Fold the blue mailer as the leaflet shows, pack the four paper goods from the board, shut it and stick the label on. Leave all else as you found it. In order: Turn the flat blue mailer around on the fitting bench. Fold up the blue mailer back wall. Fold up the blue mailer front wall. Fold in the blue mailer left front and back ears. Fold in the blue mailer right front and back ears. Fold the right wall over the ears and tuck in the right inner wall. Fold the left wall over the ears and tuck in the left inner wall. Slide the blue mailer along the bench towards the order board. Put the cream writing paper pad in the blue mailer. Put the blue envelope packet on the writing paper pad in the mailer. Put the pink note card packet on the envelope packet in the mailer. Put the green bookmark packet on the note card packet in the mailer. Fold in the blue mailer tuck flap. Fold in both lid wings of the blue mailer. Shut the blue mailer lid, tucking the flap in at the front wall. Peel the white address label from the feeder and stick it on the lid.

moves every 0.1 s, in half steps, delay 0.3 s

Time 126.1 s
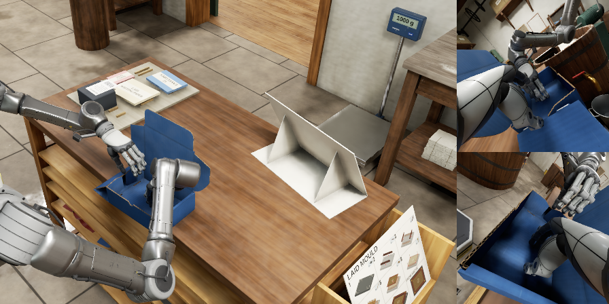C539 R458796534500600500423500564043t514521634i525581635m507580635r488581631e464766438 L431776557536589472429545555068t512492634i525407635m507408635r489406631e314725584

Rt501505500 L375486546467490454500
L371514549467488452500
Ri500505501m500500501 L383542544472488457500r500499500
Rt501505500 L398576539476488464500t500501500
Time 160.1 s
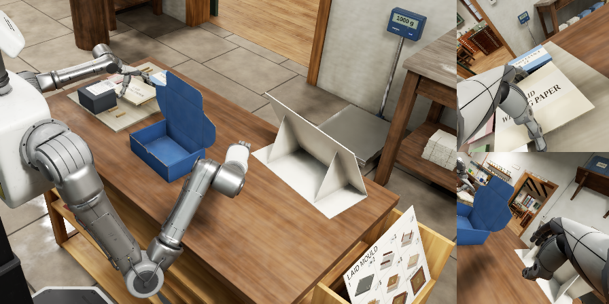C539 R519753542511584554516445582064t512511634i525591636m506591636r488591631e456778452 L411794707510599490431500427104t507528621i525369622m506369623r489368619e323749634

L500496498t500501499i500498499m500504504r500506504
Lm500508506r500509506
Lt500499501i500501500m500501500r500504503
Lt499489507i500508504m500502499r500502501
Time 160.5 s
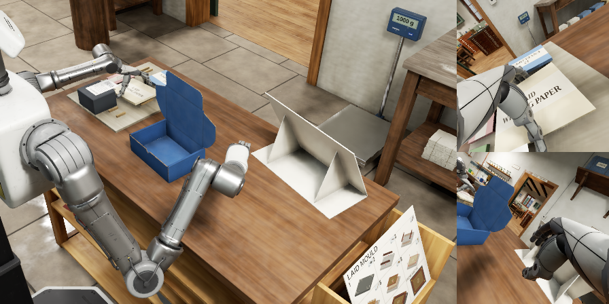C539 R519753542511584554516445582064t512511634i525591636m506591636r488591631e456778452 L411794707510599490431500427104t506532620i525369622m506370624r489369620e323749634

Lt498476512i499514507m500506500r500504501
Lt498475511i499513505r500505502
Lt498480507i500510504m500508502
Lt497478508i500512505m500510503r500506502
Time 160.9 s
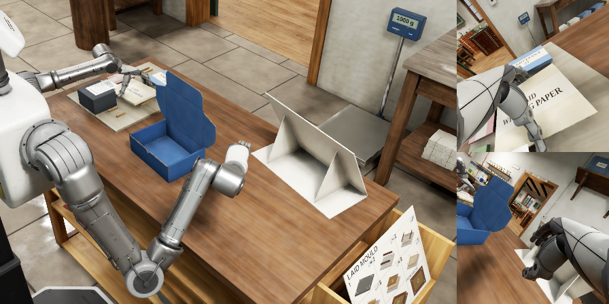C539 R519753542511584554516445582064t512511634i525591636m506591636r488591631e456778452 L411794707510599491431500427104t507530621i525371623m506373626r489374624e323749634

Lt497478508i500513505r500507503
Lt497475509i499515506m500512504
Lt498472509m500511503r500506502
Lt498471509r500507502
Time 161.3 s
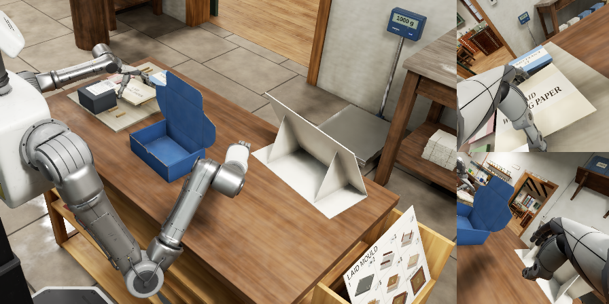C539 R519753542511584554516445582064t512511634i525591636m506591636r488591631e456778452 L411794707510599491431500427104t507526625i525374625m506374626r489374624e323749634

Lt497470509i499515505
Lt497470509i499516505m500512503
Lt497469509i499517505m500513503r500508503
Lt497468509
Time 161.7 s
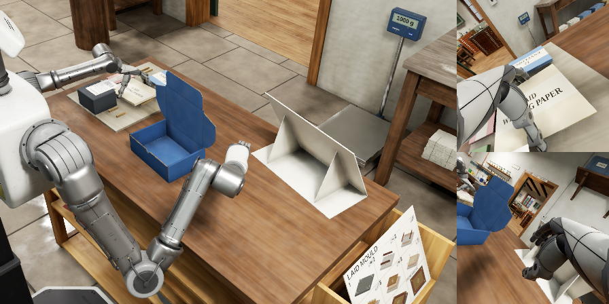C539 R519753541511583554516445582064t512511634i525591636m506591636r488591631e456778452 L411794707510599491431500427104t507526626i525375626m506375627r489375624e323749634

Lt497467509i499518506m500514503
Lt497467509r500509503
Lt496468509
Lt496468509
Lt496469509
Lt496469509
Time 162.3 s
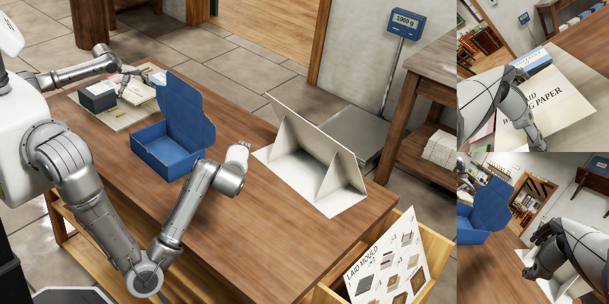C539 R519753541511584554516445582064t512511634i525591636m506591636r488591631e456778452 L411794707510599491431500427104t507526626i525374626m506374627r489374624e323749634

Lt496469509r500510504
Lt496469508
Lt496477508i500513505m500510503r500507503
Lt499493503i500504502m500503501r500502501
Lt500501500i500499500m500499500r500500499
Li500499499m500499499r500499499
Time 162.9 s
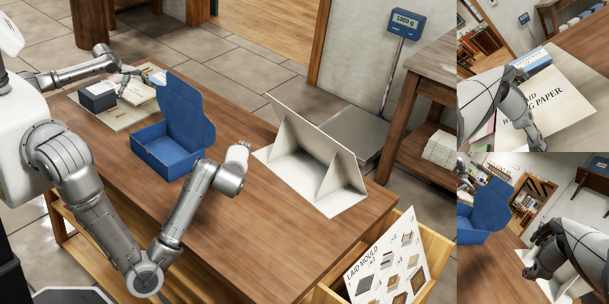C539 R519753541511584554516445582064t512511634i525591636m506591636r488591631e456778452 L411794707510599491431500427104t507526626i525375626m506375627r489375624e323749634

Lt500501500i500499499m500499499r500499499
Lt500501500i500499499m500499499r500499499
Lt500502496i500498497m500497497r500497497
Lt500503493i500498497r500497497
Lt500504492m500499498
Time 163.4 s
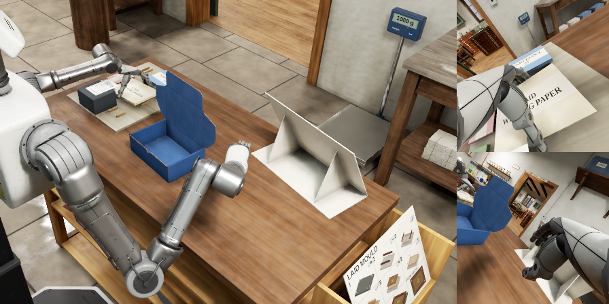C539 R519753541511584554516445582064t512511634i525591636m506591636r488591631e456778452 L411794707510599490431500427104t507528625i525372625m506372626r489373623e323749634

Lt500506492
Lt499508494i500504503m500504501
Lt499508495i499507504m500506502r500505503
Lt499507496i499509505m500508503r500507504
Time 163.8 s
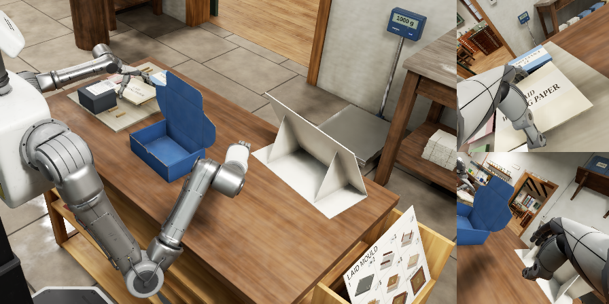C539 R519753542511584554516445582064t512511634i525591636m506591636r488591631e456778452 L411794707510599490431500427104t508517626i525366619m506366622r489366618e323749634

Lt500505497i499510505m500509503r500508504
Lt501497497i500508505m500507503r500506503
Lt501494498m500506502r501505502
Lt501497499
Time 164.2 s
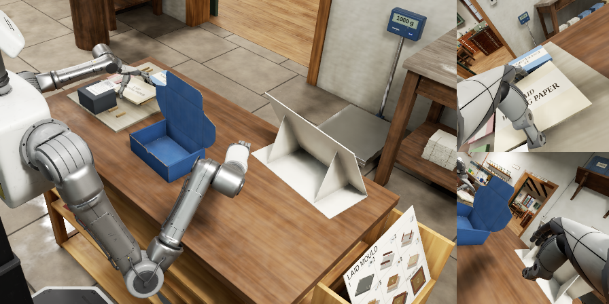C539 R519753541511584554516445582064t512511634i525591636m506591636r488591631e456778452 L411794707510599490431500427104t508521627i525367620m506367622r489367619e323749634

Lt500499498i500507503m500506502
Lt500501497
Lt500502496m500507502
Lt500503496i500507503r500505502
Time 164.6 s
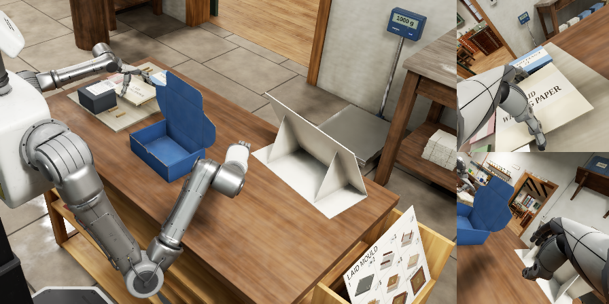C539 R519753541511583554516445582064t512511634i525591636m506591636r488591631e456778452 L411793707510599490431500427104t508522625i525369622m506369623r489370620e323748634

Lt500504495m500506502
Lt500505494r500504502
L497500497500500500500t500505495i499505502r500503502
Lt500505495m500504502
Lt500506494i499503501m500503501r500501501
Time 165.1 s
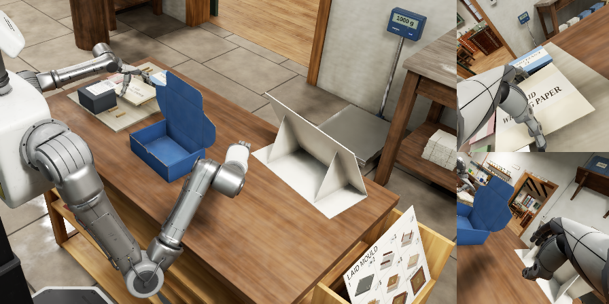C539 R519753542511583554516445582064t512511634i525591636m506591636r488591631e456778452 L411793707510599490431500427104t507525623i525371623m506371624r489372621e323748634

Lt499501499i500499500m500501501
L498498498500500500500t498487507i500505502m500503501r500501501
Lt498473512i500512505m500507502r500504502
Lt498468510i500515505m500509501r500505502
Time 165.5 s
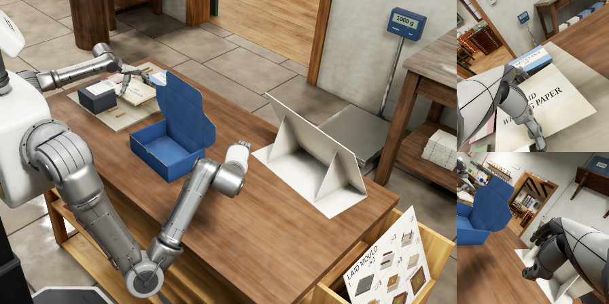C539 R519753542511584554516445582064t512511634i525591636m506591636r488591631e456778452 L411794707510599490431499427104t507528622i524374624m506373625r489373622e323748634

Lt498469509i499519507m500513504r500506502
Lt498466509
Lt498467509
Lt498466509
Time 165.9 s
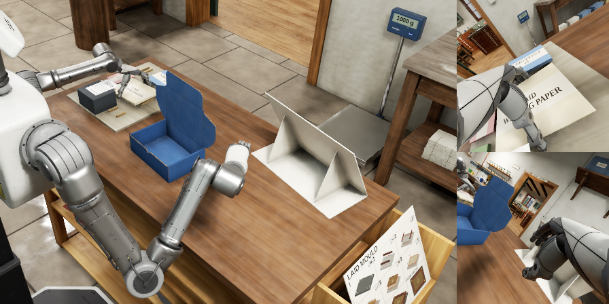C539 R519753541511584554516445582064t512511634i525591636m506591636r488591631e456778452 L411794707509599490431499427104t507524627i525373624m506373625r489373622e323748634

Lt498467509
Lt498467509
Lt498467509r500506502
Lt498468509
Lt498468509
Lt498468509
Lt498468509
Lt498468509
Lt498469509r500506503
Lt497469509
Lt497469509r500507503
Lt497469509i499518506r500508503
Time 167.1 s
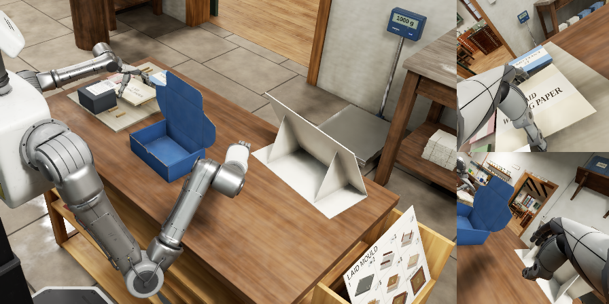C539 R519753541511584554516445582064t512511634i525591636m506591636r488591631e456778452 L411793707509599489431499427104t507525626i525374625m507374626r489374623e323748634

Lt497469509
Lt497469509
Lt497469509
Lt497470509
L498496498t497470509
L498492498t497470509
L500486498t497470509
L502480498t497470509
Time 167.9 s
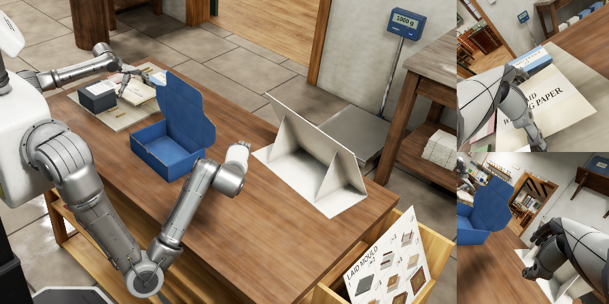C539 R519753542511584554516445582064t512511634i525591636m506591636r488591631e456778452 L411793707509599489431499427104t507526626i525375626m507374627r489374624e323748634

L505476495t497470509
L507474494t497470509
L514476491t497470509r500508503
L520478487t497471509
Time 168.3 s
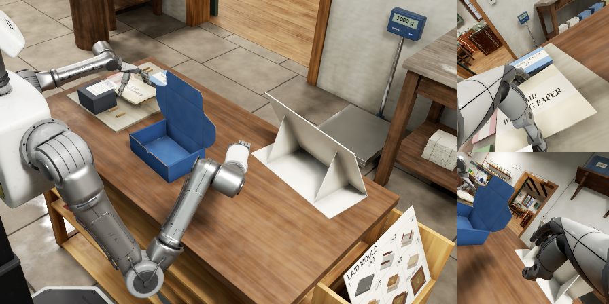C539 R519753542511584554516445582064t512511634i525591636m506591636r488591631e456778452 L411791707510599490431499427104t507526626i525375626m507375627r489375624e323748634

L525482484t497471509
L525484484t497471509
L523488485t497471509
L516490488t497471509
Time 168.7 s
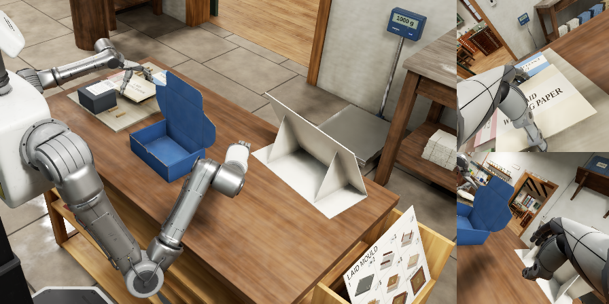C539 R519753542511584554516445582064t512511634i525591636m506591636r488591631e456778452 L414787705510599490431499427104t507526626i525376626m507375627r489375624e324747635

L508492492t497471509
Lt497471509
Lt498471509
Lt498471509r500508503
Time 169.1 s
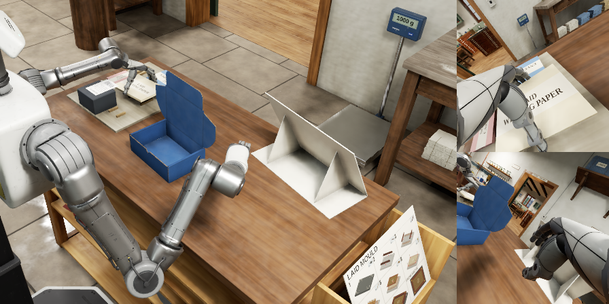C539 R519753542511584554516445582064t512511634i525591636m506591636r488591631e456778452 L419785702510599490431499427104t507526626i525376626m507375627r489375624e327747635

Lt498471509
Lt498472509
Lt498472509
L497496497t498472509
Lt498472509
Lt498472509
Lt498472509m499510502r500509503
Lt498472509
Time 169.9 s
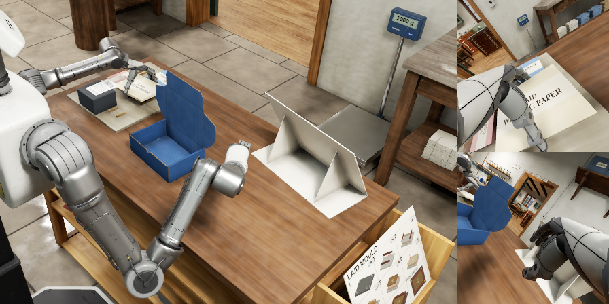C539 R519753542511584554516445582064t512511634i525591636m506591636r488591631e456778452 L419785702510599490431499427104t507526626i525376626m507375627r489375624e327747635

L498490498t498472509
L498478498t498472509m500510502
L500462498t498472509
L500450498t498473509
L499442496t498473509
L497440495t498473509
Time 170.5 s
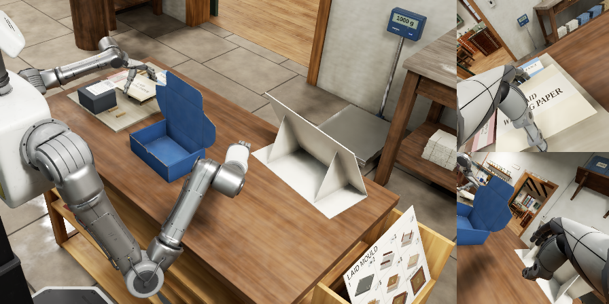C539 R519753542511584554516445582064t512511634i525591636m506591636r488591631e456778452 L419784702510599490431499427104t507526626i524376626m506375627r489376624e327747635

L491448479502500498500t498472509
L482464455505500497500t498472509r500508503
L472482428509502494500t498473509
L467492413511502494500t498473509
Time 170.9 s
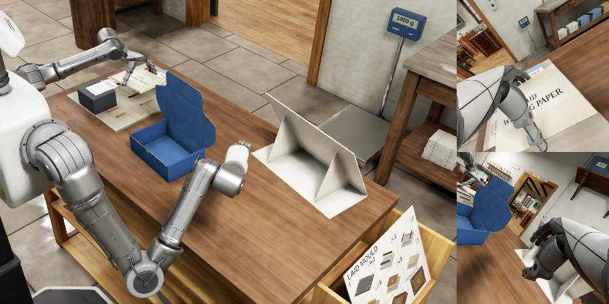C539 R519753542511584554516445582064t512511634i525591636m506591636r488591631e456778452 L419773702510599490431499427104t507527626i524376626m506376627r489376625e326743638

L462498404510502492500t498473509r500509503
L464500401510502492500t498473509
L466500403510502492500t498473509
L473500404510502492500t498473509
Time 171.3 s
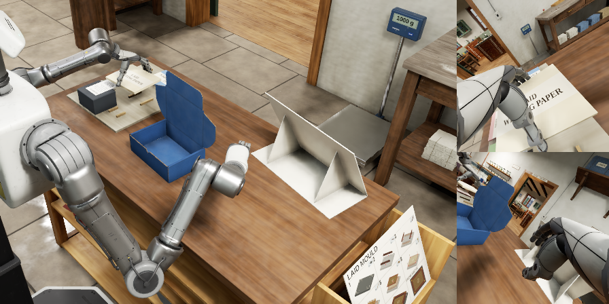C539 R519753542511583554516445582064t512511634i525591636m506591636r488591631e456778452 L414768690514599496431507428104t507527626i524376626m506376627r489376625e315748633

L481500406509502494500t498473509
L494500409509502494500t498473509
L510498414509502494500t498473509i499516505
L523500417507504494500t498473509
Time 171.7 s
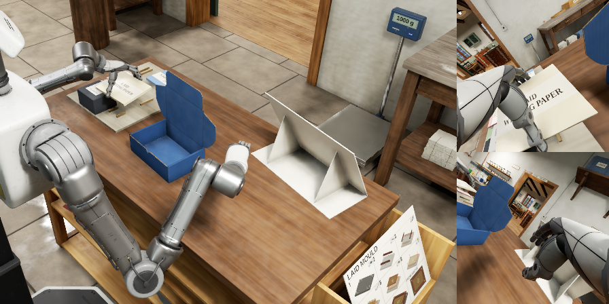C539 R519753542511584554516445582064t512511634i525591636m506591636r488591631e456778452 L407768670520598505432518429104t507527625i524376626m506376627r489376625e302757623

L538500420507502494500t498473509
L551500425507502494500t498473509e548534477
L562498427507502494500t498473509e561530480
L568498430507502494500t498473509e571530480
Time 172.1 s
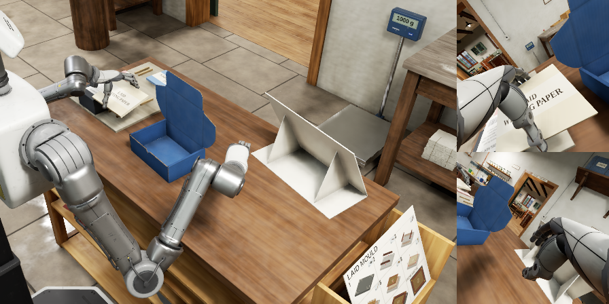C539 R519753541511584554516445582064t512511634i525591636m506591636r488591631e456778452 L409768653525596511432526432104t507527625i524376626m506376627r489376625e301765615

L571498431507502494500t498473509e576530475
L573498431507502494500t498473509e578526475
L571498431507502494500t498473509
L571498431507502494500t498473509
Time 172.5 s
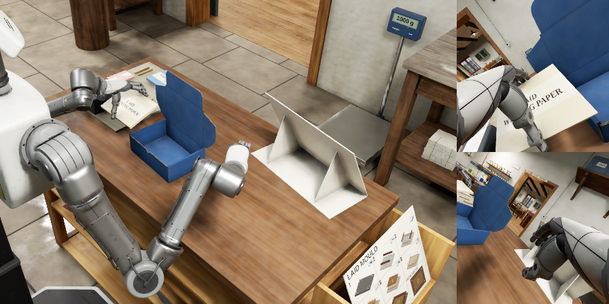C539 R519753542511584554516445582064t512511634i525591636m506591636r488591631e456778452 L421768638529594516433532434104t507527625i524376626m506376627r489376625e312772609

L571496431507502494500t498473509
L571496431507502494500t498473509e573512470
L571498431507502494500t498473509e569506470
L569498434509502494500t498473509e568504466
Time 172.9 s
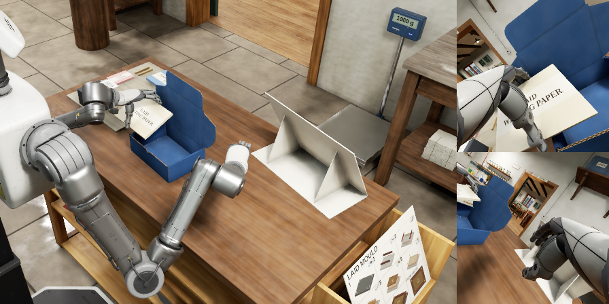C539 R519753541511584554516445582064t512511634i525591636m506591636r488591631e456778452 L436768624532592521433538436104t507527625i524377626m506376627r489376625e328777603

L562498439507502494500t498473509e561502468
L549498452505502495500t498473509e548496485
L528498471t498473509e529492504
L510498488t498473509e512492508
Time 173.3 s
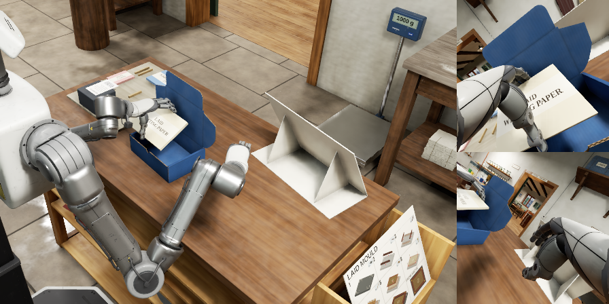C539 R519753541511584554516445582064t512511634i525591636m506591636r488591631e456778452 L452768610536590526434544439104t507527625i524377626m506376627r489376625e343779596

L497498497500500500500t498473509e503496505
Lt498473509
Lt498473509
L498506500t498473509
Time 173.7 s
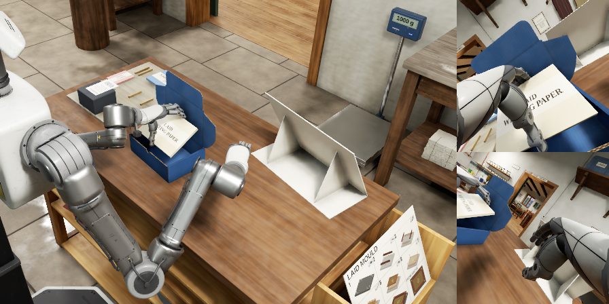C539 R519753541511583554516445582064t512511634i525591636m506591636r488591631e456778452 L460768603538588528435547440104t507527625i524377626m506376627r489376625e349779594

L498522502t498473509
L498546502t498473509
L498568500t498473509
L498574500t498473509e471512488
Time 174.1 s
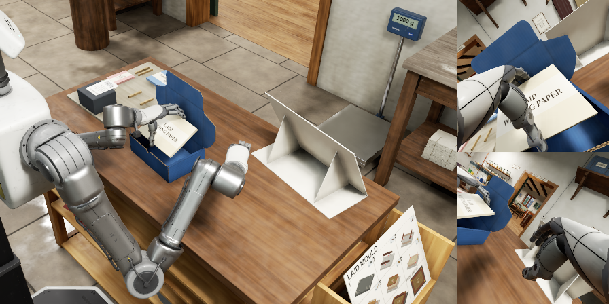C539 R519753541511583554516445582064t512511634i525591636m506591636r488591631e456778452 L459769603538588528435547440104t507527625i524377626m506376627r489376625e349779594

L498568500t498473509e474508491
L498552500t498473509e482506494
L498532498t498473509e489504494
L498516498t499487506i499508503m500505501r500504502e496502499
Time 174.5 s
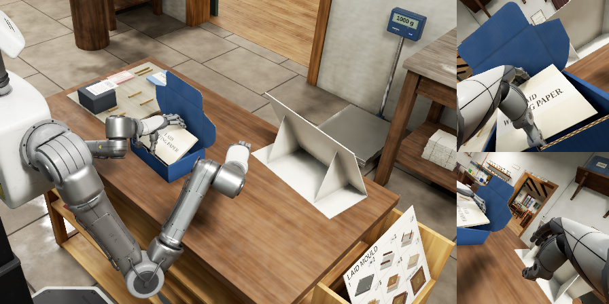C539 R519753541511583554516445582064t512511634i525591636m506591636r488591631e456778452 L460781604538588528435547440104t507527625i524377627m506376627r489376625e344781592

Lt500499500i500500501m500500501r500500501
Lt500500499i500499499m500499499r500499499
Lt500501499i500499499m500499499r500499499
Lt500501498i500499498m500499498r500499498
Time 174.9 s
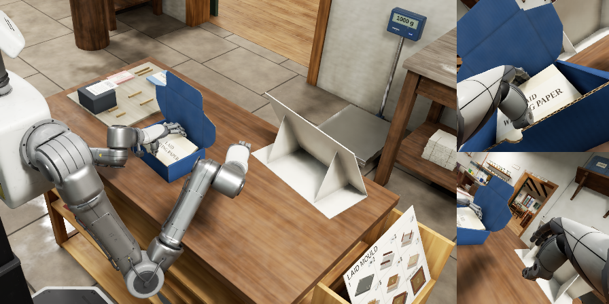C539 R519753541511583554516445582064t512511634i525591636m506591636r488591631e456778452 L460789604538588528435547440104t507528625i524377627m506376628r489377625e341782591

Lt500501498i500500499
Lt500501498
Li500502501
Lt500503497
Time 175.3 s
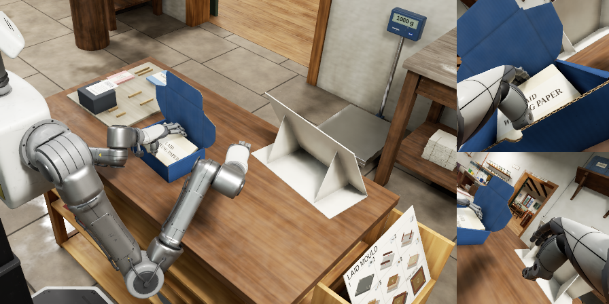C539 R519753541511583554516445582064t512511634i525591636m506591636r488591631e456778452 L460789604537589527434546440104t507527625i524374625m506374626r488374624e341782591

Lt500502498i500504502m500503501r500503502
Lt500500498m500504501
Lt500499500i500505503r500504502
Lt500498500i500506503m500505502r500505502
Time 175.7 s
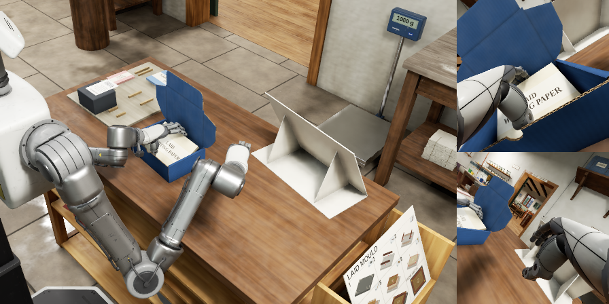C539 R519753541511583554516445582064t512511634i525591636m506591636r488591631e456778452 L460790604537589527434546440104t507522626i525371623m506371625r488372622e341782591

Lt500497501i500507503m500506502r500506502
Lt501495501i500508503m500507502r500506502
Lt501493502m500507502r500507503
Lt501492502i499509503m500508502
Li499509504r500507503
Li499510504m500509503r500508503
hold
Li500511504m500509503
Lr501509503
Li500511504m500510502
Li499512504
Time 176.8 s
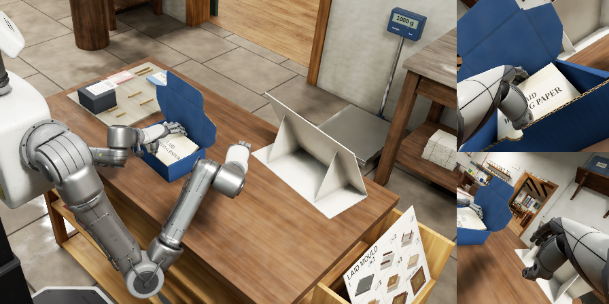C539 R519753541511583554516445582064t512511634i525591636m506591636r488591631e456778452 L460789604537589527434546440104t508521626i524372624m506372625r488372623e341782591

Lm500510502r500509504
Li499511504
Lm500508502
hold
Li499509504r500506502
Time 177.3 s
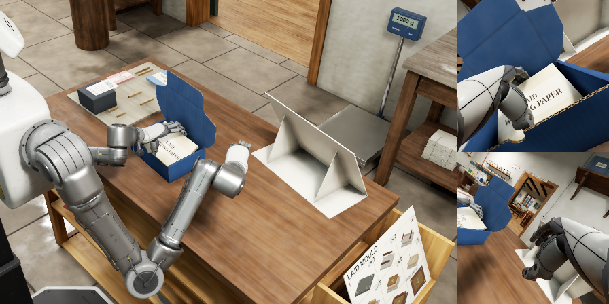C539 R519753541511583554516445582064t512511634i525591636m506591636r488591631e456778452 L460788604537589527434546440104t508519627i524375625m506375626r489375624e342782591

L496508499i499508504m500507502
hold
Lm500506502r500505502
Lr500505501
hold
Li500508502m500506501r500505501
Lt501495502r500504501
Li500507502
Lm500505501
Lr501504502
Lr501503502
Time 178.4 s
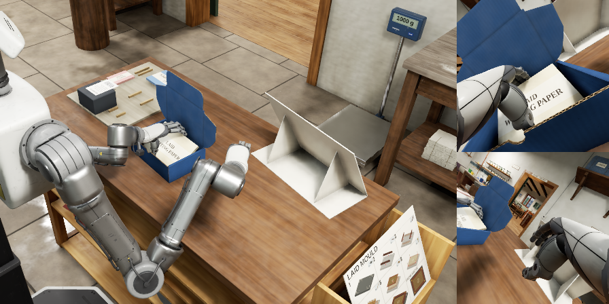C539 R519753541511583554516445582064t512511634i525591636m506591636r488591631e456778452 L460788604537589527434546440104t508520627i524375625m506375626r488375623e342782591

hold
hold
Li499506503m499505501
Lm499504501r500503501
hold
hold
Lt501496501
Lm500504500r500503501
Li500507502
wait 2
L498506500
Lm500505501r500503501
hold
L498504500
L498504502
hold
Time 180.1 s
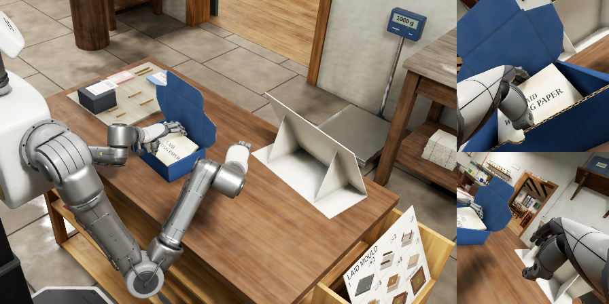C539 R519753541511583554516445582064t512511634i525591636m506591636r488591631e456778452 L460789604537589527434546440104t508519627i524375625m506374625r488374624e342782591

Lm500504501
Li499506502m500503502
Li499505502
hold
Lr500502500
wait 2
L498502500
L498488500500500500500m500503500r500501501
L496470501497500503500t500500502i500496499m501500500r500498500
L494454499485498514500t500498503i501494498m500498500e538482522
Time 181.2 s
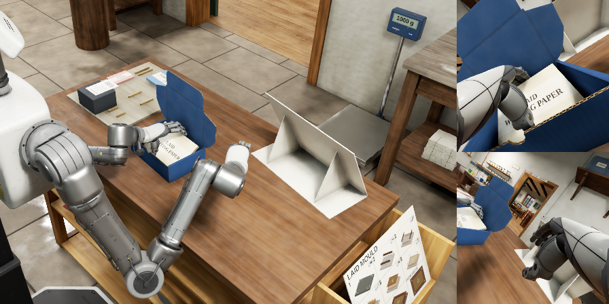C539 R519753541511583554516445582064t512511634i525591636m506591636r488591631e456778452 L460788604537589527434546440104t508519627i524375625m506374626r488375623e342782591

L493446495473498528500t500486504i501500500m500501501r500501500e562462548
L492444493467500536500t500470505i500511504m500507502r500504502e578448557
L492448493467502538500t500461503i499518506m500511503r500505502e576442557
L490454494472502531500t499471500i499514504e565450543
